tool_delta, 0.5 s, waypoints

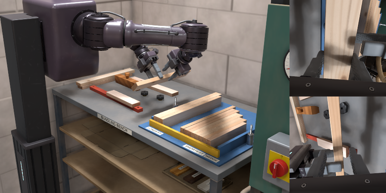R 101 497 1592, -46 71 53, 46 71 -54, 43. L 51 524 1597, 46 71 -54, 46 -71 -54, 49. Base. Camera 685, 0 36 93, 100 1 0

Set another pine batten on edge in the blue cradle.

R500499520500500500500 L500500499500500500490 B500500500
